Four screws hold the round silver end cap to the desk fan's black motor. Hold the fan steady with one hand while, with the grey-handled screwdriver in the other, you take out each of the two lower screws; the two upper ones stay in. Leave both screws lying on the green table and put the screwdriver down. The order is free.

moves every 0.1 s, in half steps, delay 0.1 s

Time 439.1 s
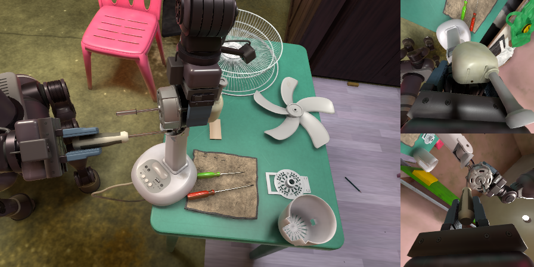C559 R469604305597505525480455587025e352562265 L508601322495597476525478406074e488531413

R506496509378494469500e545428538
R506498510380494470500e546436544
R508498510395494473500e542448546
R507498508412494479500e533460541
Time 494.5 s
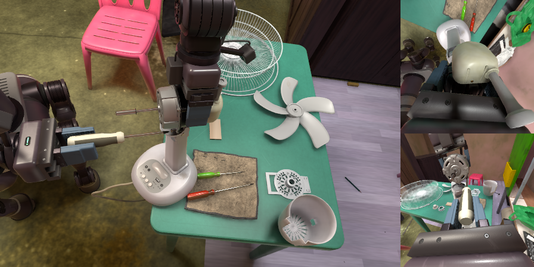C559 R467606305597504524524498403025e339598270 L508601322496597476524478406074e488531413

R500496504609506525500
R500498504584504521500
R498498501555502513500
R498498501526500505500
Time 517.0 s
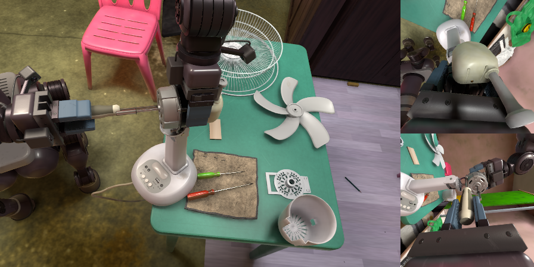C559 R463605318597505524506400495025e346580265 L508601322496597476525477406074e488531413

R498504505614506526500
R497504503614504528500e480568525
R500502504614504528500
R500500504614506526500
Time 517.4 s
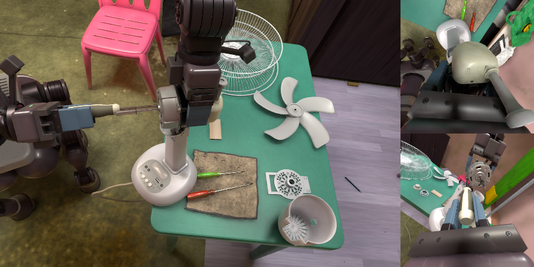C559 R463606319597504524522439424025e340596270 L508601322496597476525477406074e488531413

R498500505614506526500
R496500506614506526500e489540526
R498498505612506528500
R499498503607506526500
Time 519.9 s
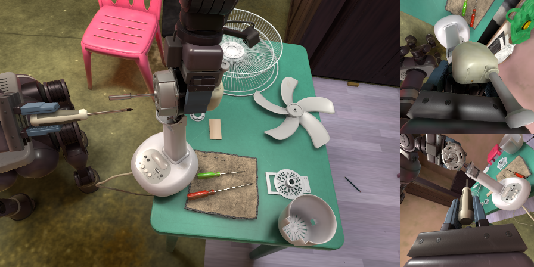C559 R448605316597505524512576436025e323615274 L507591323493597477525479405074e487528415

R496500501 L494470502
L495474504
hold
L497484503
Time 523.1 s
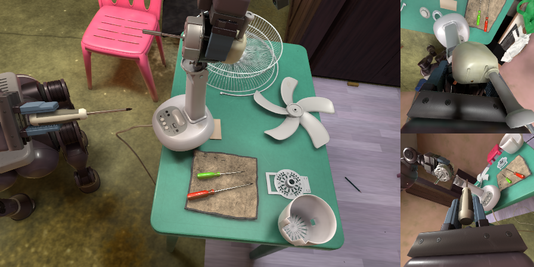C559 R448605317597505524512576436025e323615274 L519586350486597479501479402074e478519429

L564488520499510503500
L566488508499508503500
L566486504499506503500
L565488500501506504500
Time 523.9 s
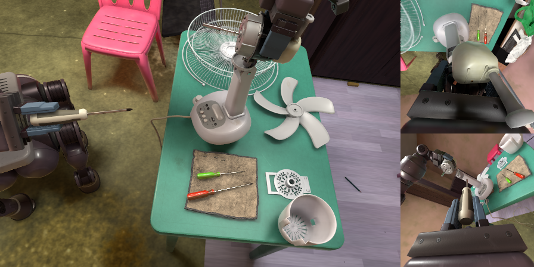C559 R448605317597505524512576436025e323615274 L547587354484597480489478403074e486529417

L542486498501504504500
L534494499501504504500
L524498501
L512504502501500504500
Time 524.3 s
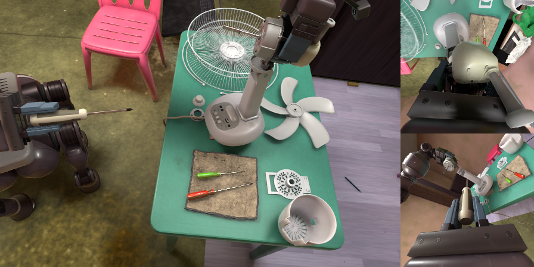C559 R448605317597505524512576436025e323615274 L556588354483597480485478404074e490533408

L503508501
L498508501
L496504501
L495496504
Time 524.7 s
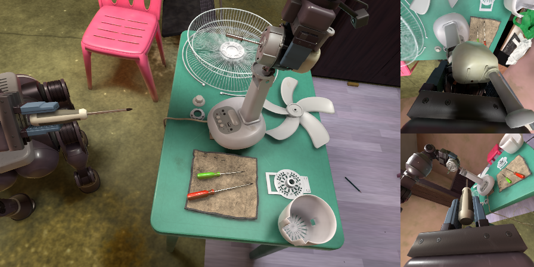C559 R448605317597505524512576436025e323615274 L558592353483597480486478404074e491536406

L495488504504502505500
hold
L496484501501500504500
L496484501
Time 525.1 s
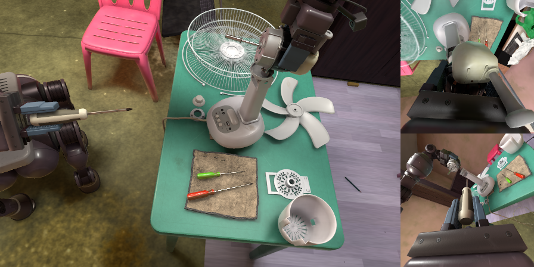C559 R448605317597505524512576436025e323615274 L558593353483597482485479403074e491537405

hold
L497484503503500503500
L496486501
hold
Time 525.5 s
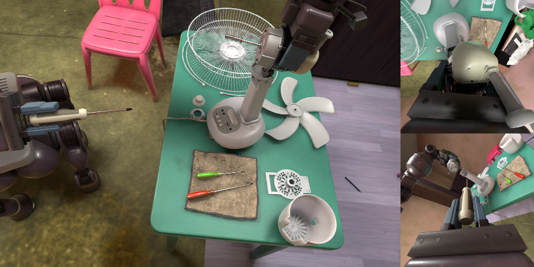C559 R448605317597505524512576436025e323615274 L558593354483597482485479403074e491536405

hold
hold
hold
hold
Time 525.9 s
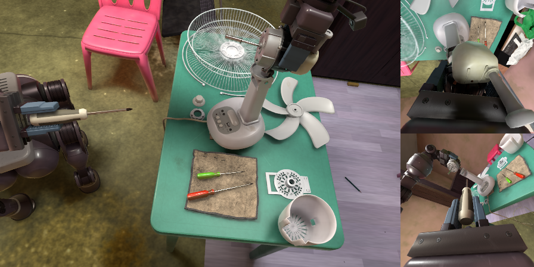C559 R448605317597505524512576436025e323615274 L558593354483597481485479403074e491536405

hold
L498492501
L499498503
L500504500
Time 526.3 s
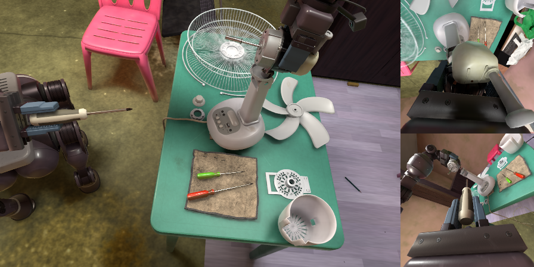C559 R448605317597505524512576436025e323615274 L558594353483597481485478403074e491537405

L501504502
L500502500
L501502502
L505500502
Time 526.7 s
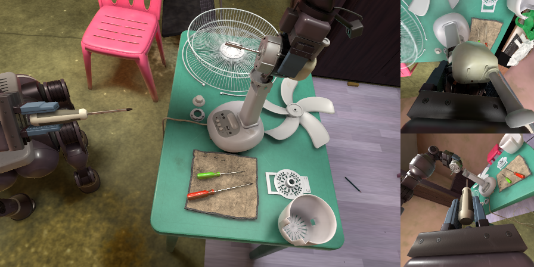C559 R448605317597505524512576436025e323615274 L559598353483597481485479403074e492539404

L509498505503500501500
L511498506
L512498508
L512498508502500499500
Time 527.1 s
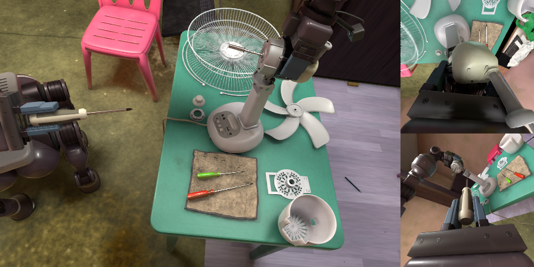C559 R448605317597505524512576436025e323615274 L561599354482597481485479403074e492541401

L512498508
L511498506
L513498506
L511498506502502499500
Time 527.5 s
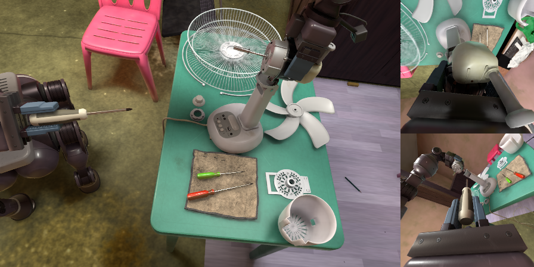C559 R448605317597505524512576436025e323615275 L564601355483597481486479403074e493544398

L509498505
L504496505
L499496503502500499500
hold
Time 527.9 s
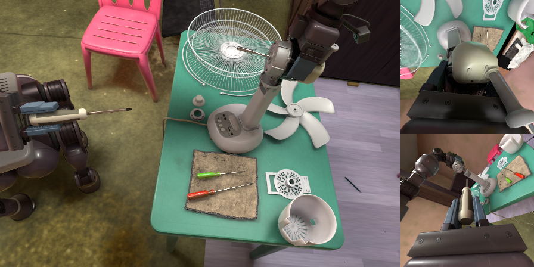C559 R448605317597505524512576436025e323615275 L566602355483597481485479403074e493546395

hold
L496506501499500498520
hold
hold
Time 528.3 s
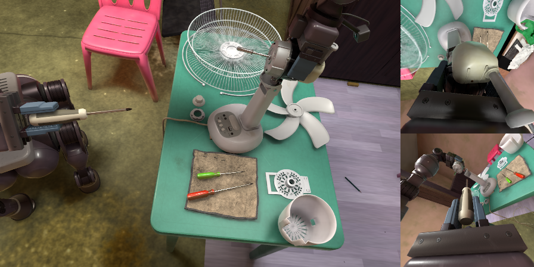C559 R448605317597505524512576436025e323615275 L566602356485597481485479403074e493546396

hold
hold
hold
R502498499497500499500 L500496500
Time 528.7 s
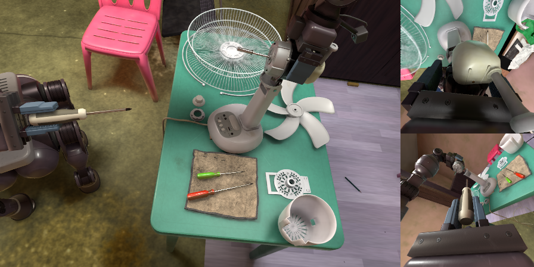C559 R448605317597505524512576436025e323615275 L566602356485597481485479403094e493546396

R505500496481500495500 L501478504
R511504489458498493500 L503458507
R515506483435498489500 L503446512499500498500
R520508479421496486500 L497444514501500497500
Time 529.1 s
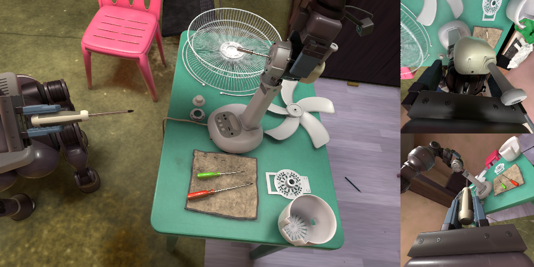C559 R449605316597506524515562423025e324613273 L566597357485597481485479403094e493544397

R520510481416496484500 L480448514502502493500
R520510479419496485500 L462454517504504488486
R517508484426498486500 L447462523503506481500
R516506485433498488500e519462484 L440468528504508477500
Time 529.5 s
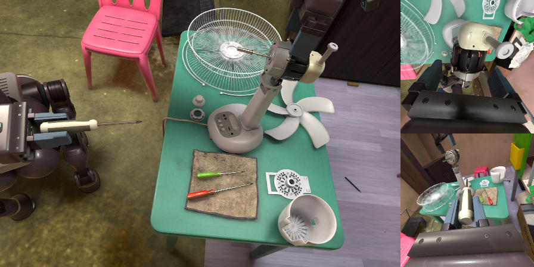C559 R454608312597508522522506403025e328604268 L561587360491598483482482403094e490535407

R516506487440498489500 L436474530505510474500
R516506485440498489500 L437482531509510468500
R516508485437498488500 L438492538510514460500e441446584
R515506483435496487500 L438502544511516452500
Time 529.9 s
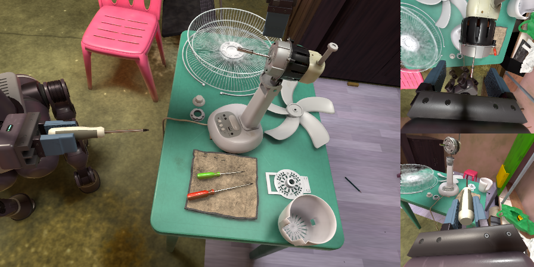C559 R457609309598509519522461410025e332597265 L548582367512599489472492404080e481522426

R516506485433496488500 L440506545512518448500
R516506485433498488500 L442512543513518447500
R517508483435498487500e521468494 L446514539512518448500e439442531
R516506485440498489500e519470494 L460518529509516453500e457446504
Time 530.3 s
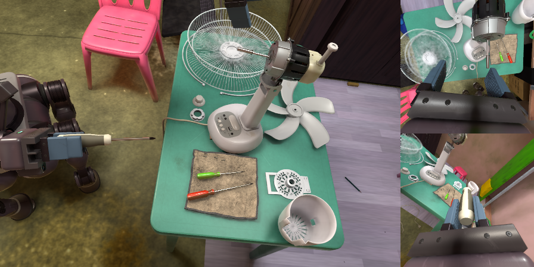C559 R460611306598509517518422440025e336592265 L536584376547588493462513408080e467511441

R512504487447498491500e518474497 L474522521510514460500e478464494
R513506489451498491500 L481526516510512461500
R515504488451498491500 L484528515510512461500
R512504491451498491500 L491534510510514460500
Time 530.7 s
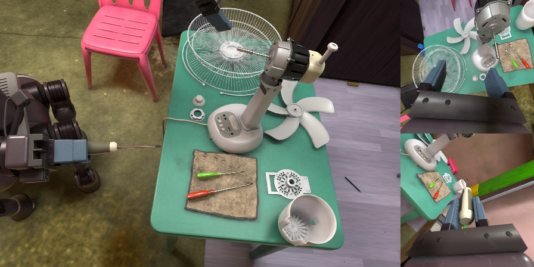C559 R463612303598508515512404474025e339587264 L530589380570571494460532414080e461504442

R513502489451498489500 L499538503510514460500
R515506488449498490500 L502542499509514458500
R516506485442498491500e522472502 L504546500509516453500
R515506483433498488500e527464502 L506554498513518445500
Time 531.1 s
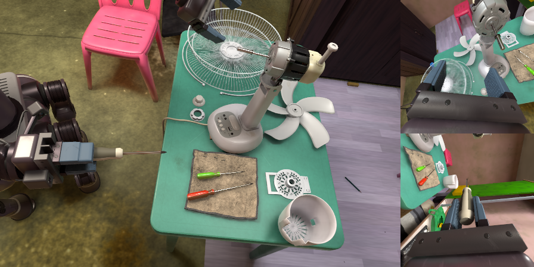C559 R466613300599507514505401511025e342584265 L530597381587548490464549420080e466509440

R519508482426498486500e529466508 L517554489514518443500
R522508480419496485500e533468513 L545546467512518448500
R522506480412496483500e535466516 L568532456508514456500
R522508480409496482500e536470520 L572518459506508472500
